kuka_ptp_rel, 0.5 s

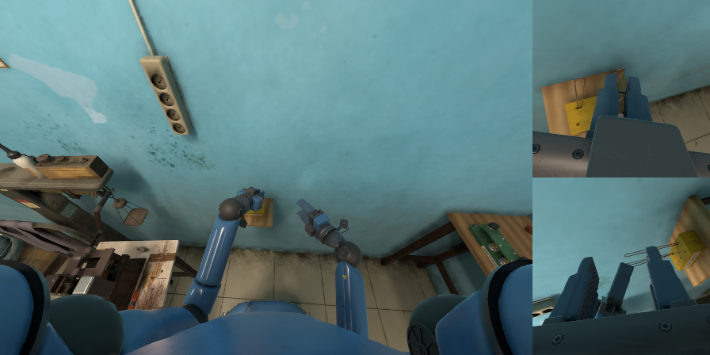R joints 8 -26 131 -128 47 38, 460 -137 295, 84 47 -26, -23 -12 -97, 50. L joints -19 -1 118 8 -66 -9, 549 27 264, 69 -37 -61, -47 -88 0, 11. Torso joints 786. Base. Head 0 50. Camera 107 0 907, 64 0 -77, 0 -100 0

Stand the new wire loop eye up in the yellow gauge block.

L: PTP_REL {A1 -0.03, A2 -1.24, A3 -3.69, A4 0.56, A5 4.21, A6 -1.26}
L: GRIP(5.6)
